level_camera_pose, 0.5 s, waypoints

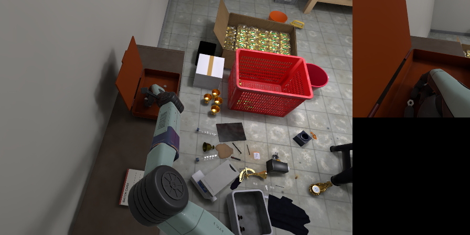R -92 806 540, -56 82 8, 14 0 99, 8, tips 18 30 106, 18 62 108, 7 43 66, -10 41 59, -22 40 53. Camera 807, 5 87 49, 100 -6 0
R477701385444582508514500599008t500500500i500500500m500500500r500500500l500500500

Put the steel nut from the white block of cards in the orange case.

R479692385444582508514500599029t497487501i498517499m500500506r500498504l500500503
